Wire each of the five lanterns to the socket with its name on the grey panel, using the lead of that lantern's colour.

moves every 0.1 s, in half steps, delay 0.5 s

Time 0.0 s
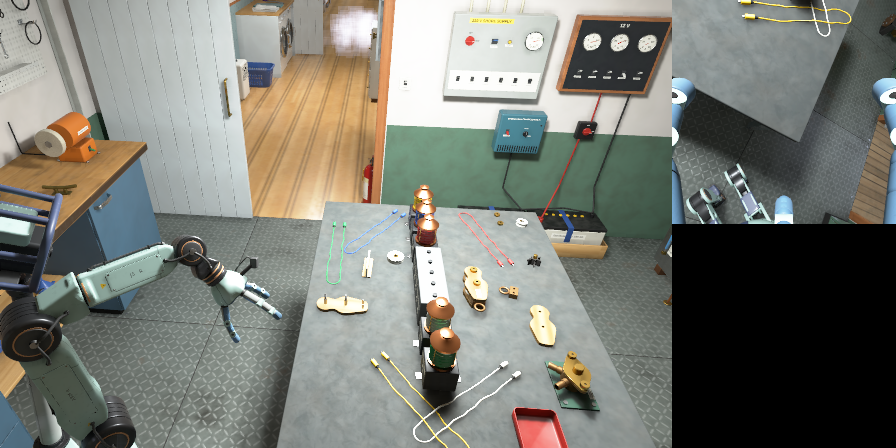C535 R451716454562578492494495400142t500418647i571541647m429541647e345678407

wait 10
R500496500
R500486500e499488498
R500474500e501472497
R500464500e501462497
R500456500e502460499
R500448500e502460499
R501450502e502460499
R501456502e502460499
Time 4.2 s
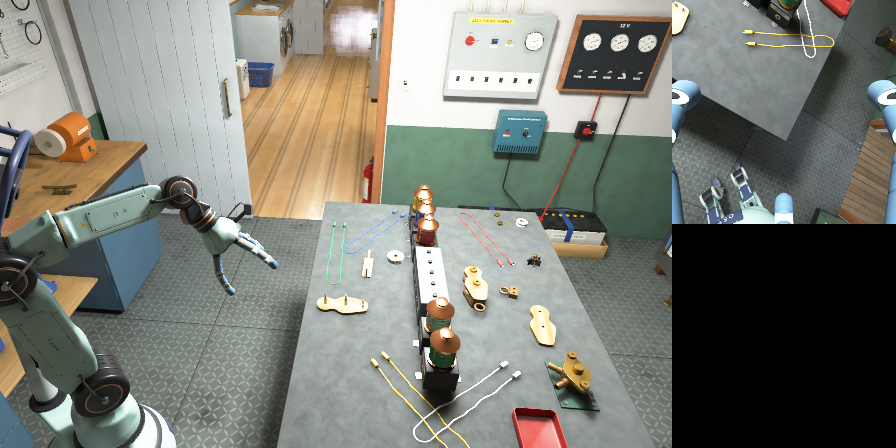C535 R451678458561579496499496400133t500425647i565537647m435537647e347638406

R451540609520462508500t500507500i490494500m510494500
R447538604521464507500t500508500i490494500m510494500
R442534600521468507500t500508500i490494498m510494498
R442530594521470507500t500508500i490494494m510494494
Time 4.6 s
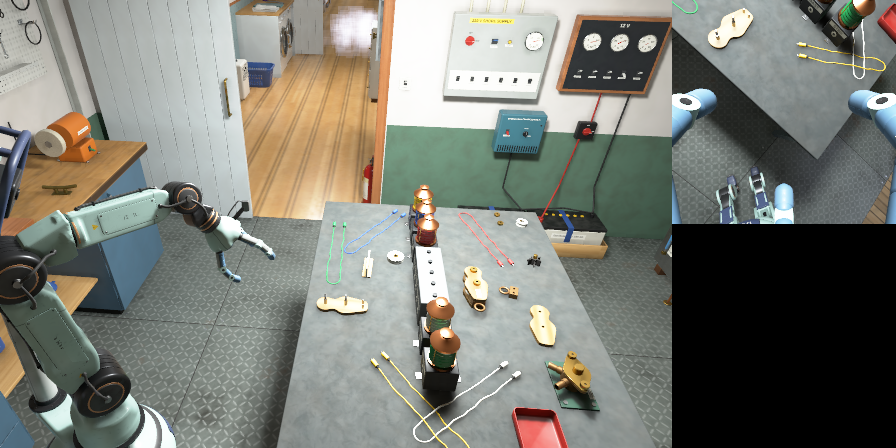C535 R445688479554582518523506403110t500435647i554531647m446531647e351638406

R441528587523474506500t500508500i490494490m510494490
R442524580522476505500t500508500i489494488m511494488
R441522574520478504500t500512494i490494491m510494491
R442522567520482504500t500512491i490495495m510495495
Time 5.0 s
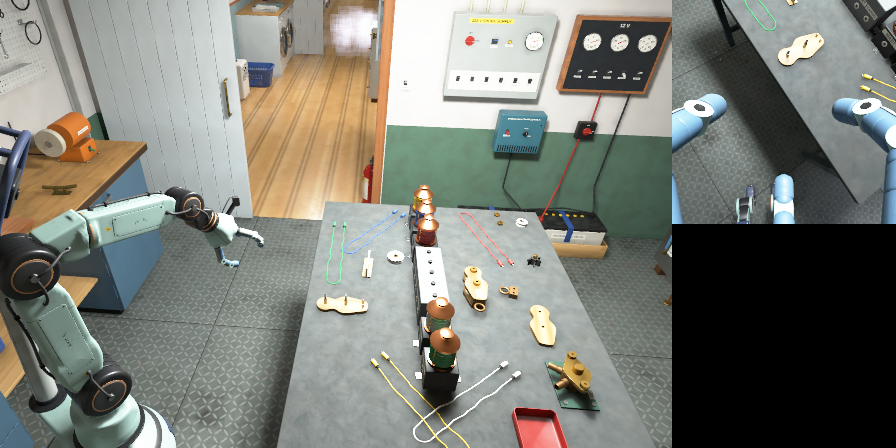C535 R434696503541581542547521414087t500443647i543524647m457524647e356637408

R445522561519486502500t500512488i491495498m509495498
R447520555518488500500t500512491i495497500m505497500
R449520550516488501500t500509494i496497500m504497500
R453524541513490500500t500507498i496497500m504497500
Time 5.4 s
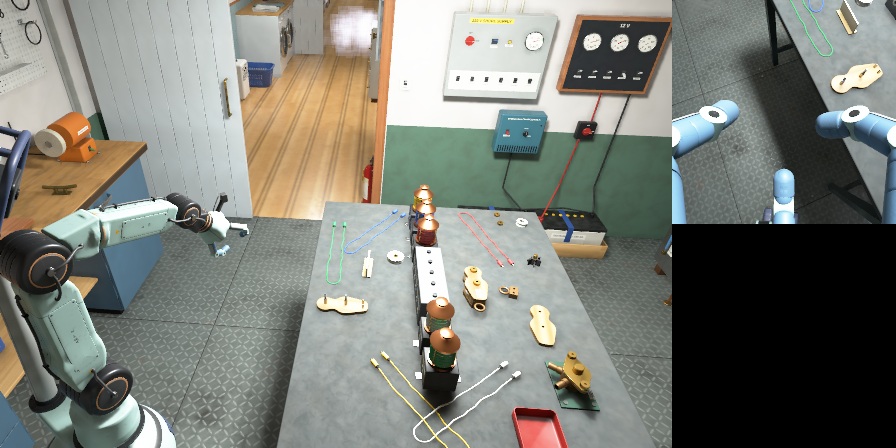C535 R421702522529574560561534429060t500453647i529517636m471517636e360637411

R456524537512494496500t500505499i496498500
R458524532510496493500t500505500m503499500
R456524528510494493500t500506500
R454524525510494493500t500504499i497499498m503499498
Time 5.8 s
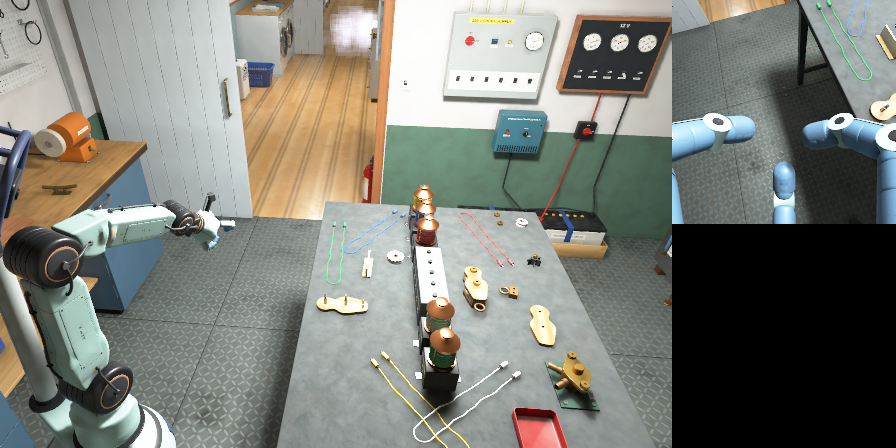C535 R409707535521566572568543440035t500469634i520512633m480512633e363637415

R453524523509494491500t500508496i490494493m510494493
R454520520507494492500t500502499i497498499m503498499
R455520518508496494500t500506497i493496496m507496496
R455522513508498494500t500499503i506503504m494503504
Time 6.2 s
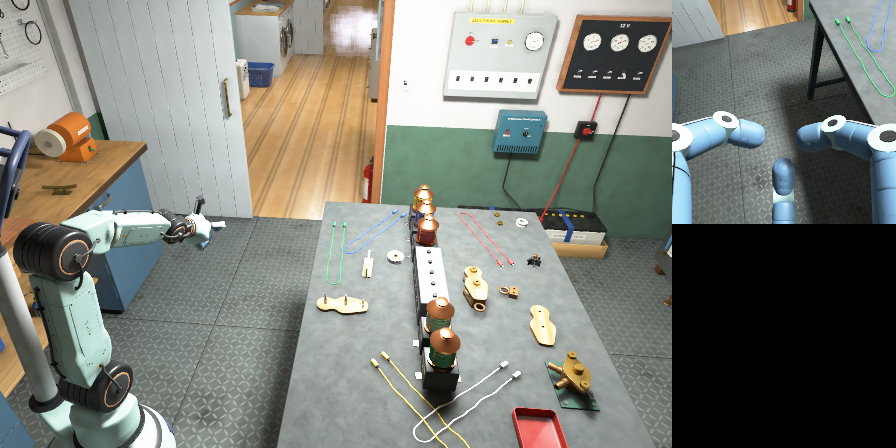C535 R400712543520559578572545447025t500476633i516509633m484509633e365637419

R462524508507500492500t500499502
R466526503505502491500
R471528496503504492500
R475530490502506490500
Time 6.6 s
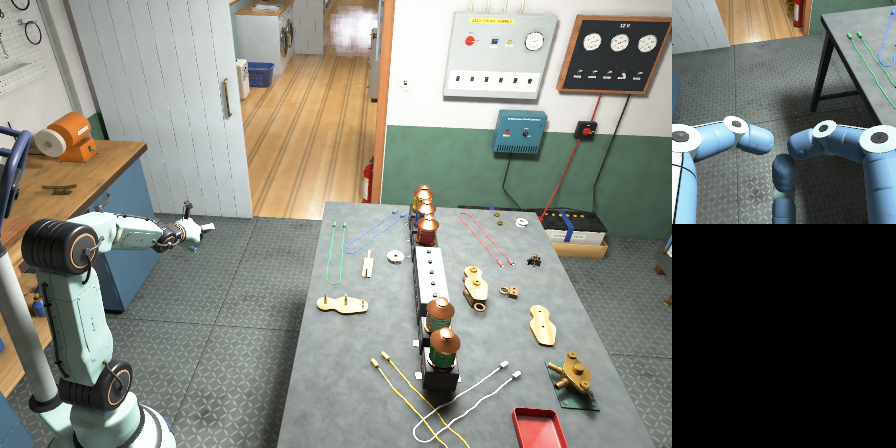C535 R391717547520554582576544453011t500483630i510506629m490506629e366637424

R479532486498508487500
R482532482497508486500
R486532476495508485500
R489532470494510483500
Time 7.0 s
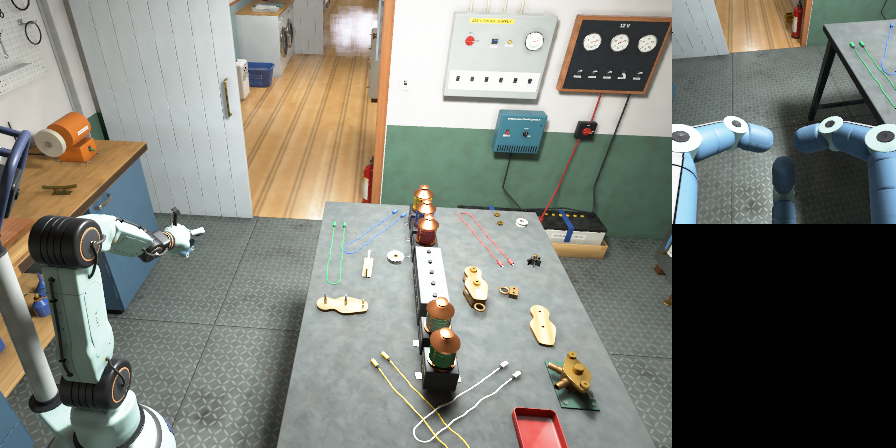C535 R382723549523548585579542455019t500482633i515509633m485509632e366638429

R494532465491510482500
R495532462488510481500
R497530457488512479500
R500528455487512478500
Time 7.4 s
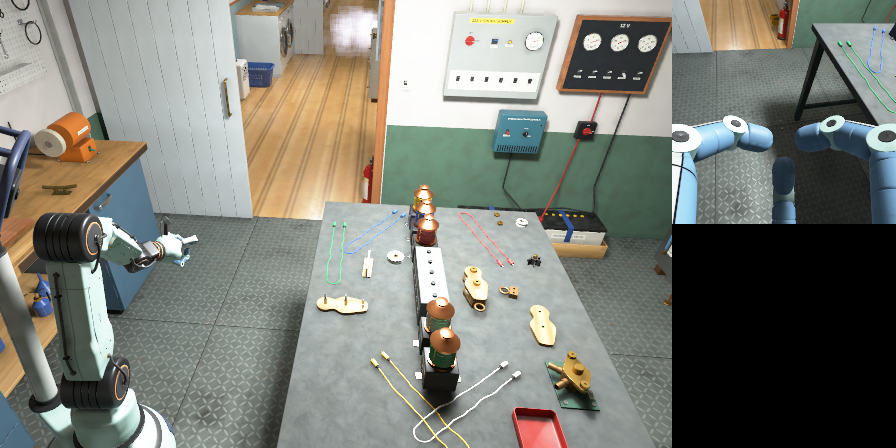C535 R378729545533546583580534450020t500482633i516509633m484509633e365639433

R502522459488508479500
R503516465489508483500
R502510477492506488500
R500506487495504494500
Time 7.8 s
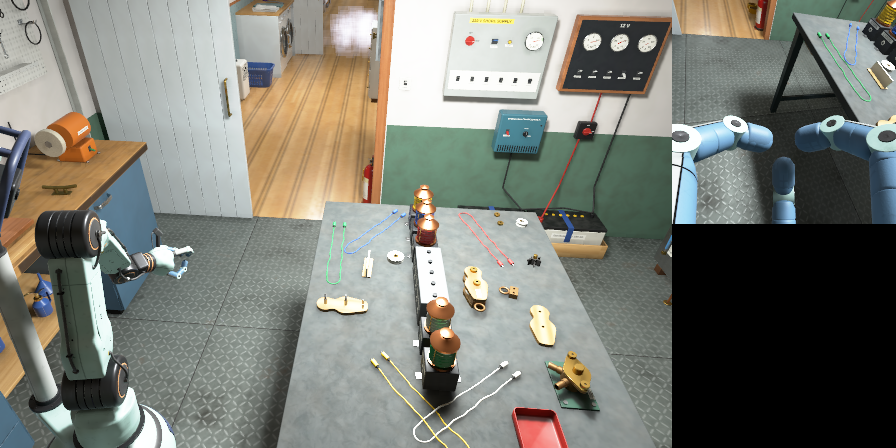C535 R377736537545546577579519442020t500482633i516509633m484509633e363640437

hold
hold
hold
B501500500
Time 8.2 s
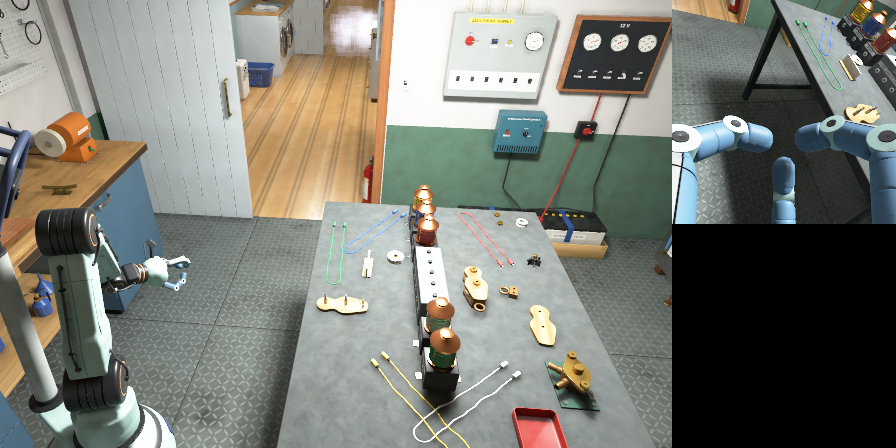C535 R378740529557544570577502436020t500482633i516509633m484509633e360641441

B505502501
B510504502
B515507503
R502502504 B520509503
B525511504
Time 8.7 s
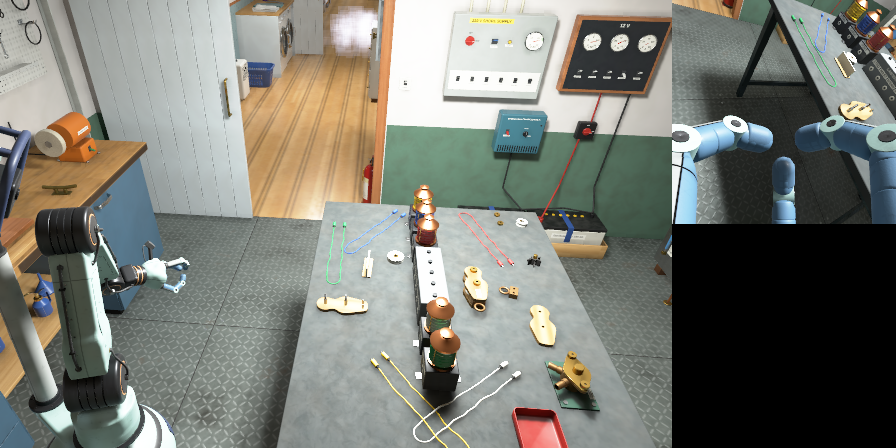C535 R378741527558544568576500435020t500482633i516509633m484509633e360641441

B530513505
B534514506
B539517507
B542519508
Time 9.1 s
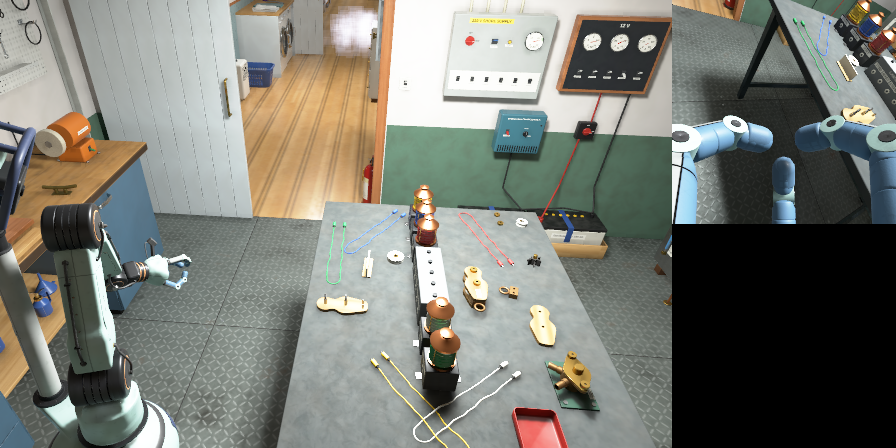C535 R379741533558544569577500436020t500482633i516509633m484509633e360641445

B546520508
B550521509
B553523510
B556524510
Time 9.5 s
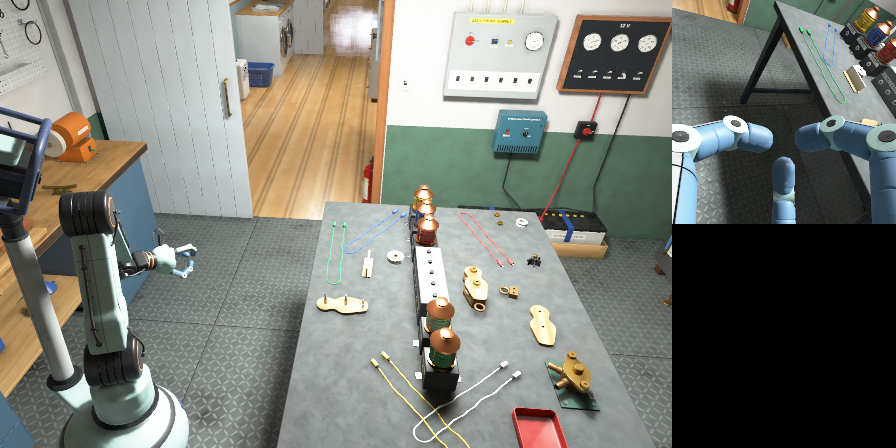C535 R380741547556544570578500437020t500482633i516509633m484509633e363641459

B559526510
B561527511
B562527511
B564528512
